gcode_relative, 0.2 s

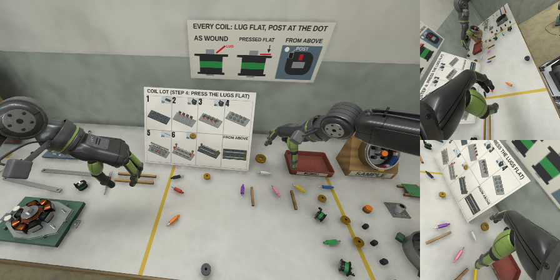R 554 -176 948, 1 1 -100, 85 53 2, 96, tips 15 -12 123, 23 106 124, 6 106 125, -10 40 66, -21 39 59. L 359 250 1006, -1 1 -100, -36 93 1, 33, tips 15 -23 124, 24 -70 125, 6 -71 125, -10 -40 66, -22 -39 59. Base. Head 6 41. Camera 106 9 1382, 75 7 -66, 10 -100 0

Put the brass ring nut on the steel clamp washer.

T1 G91 G1 X22.0 Y6.7 Z-3.8 A0.0 B0.0 C0.0 S77.7
T1 M100 (thumb) 0.1 17.2 1.1
T1 M100 (index) -0.2 -11.5 0.7
T1 M100 (middle) -0.5 -11.8 -0.4
T2 G91 G1 X0.0 Y0.0 Z0.0 A0.0 B0.0 C0.0 S32.6
